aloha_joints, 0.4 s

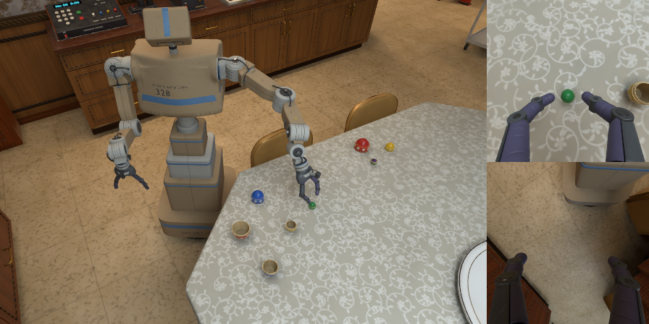R joints 28 -8 -3 89 -13 -115 -72, 432 -202 -4, 0 0 -100, 0 100 0, 126, tips 0 -74 146, 0 74 147. L joints 79 53 -78 48 -62 -26 -144, 523 631 68, 32 38 -87, 75 -66 -1, 43, tips 0 30 146, 0 -29 147. Torso joints 441. Base. Camera 1421 380 1191, -70 -4 -71, -4 100 -1
[1.385, 0.933, -1.357, 0.842, -1.089, -0.457, -2.522, 0.34, 0.000, 0.030, 0.146, 0.000, -0.029, 0.147, 0.481, -0.136, -0.059, 1.555, -0.226, -2.014, -1.254, 1.00, 0.000, -0.074, 0.146, 0.000, 0.074, 0.147, 0.441, 0.000, 0.000, 0.000]

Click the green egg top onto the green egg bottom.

[1.345, 0.916, -1.368, 0.803, -1.022, -0.436, -2.540, 0.34, 0.000, 0.030, 0.146, 0.000, -0.029, 0.147, 0.481, -0.136, -0.058, 1.554, -0.226, -2.014, -1.254, 1.00, 0.000, -0.074, 0.146, 0.000, 0.074, 0.147, 0.441, 0.000, 0.000, 0.000]
